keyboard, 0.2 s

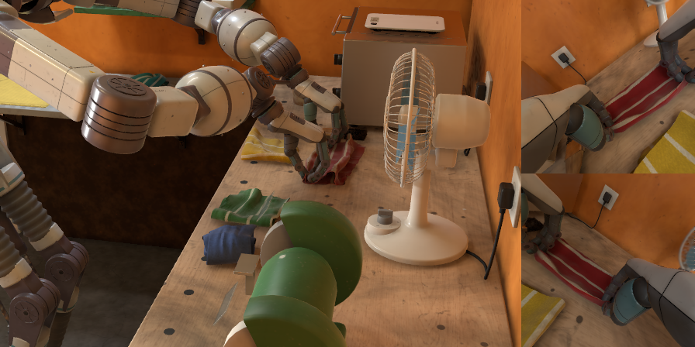R 120 745 1628, 10 99 -1, 98 -10 -15, 0, tips 23 51 151, 30 69 153, 6 68 153. L 179 745 1832, 10 99 -5, -93 11 34, 0, tips 23 -52 151, 30 -71 153, 6 -70 153. Base. Camera 1614, 0 42 91, 100 -1 0

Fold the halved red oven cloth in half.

R> d1 r3 L> d1 r2 index 0 1 0
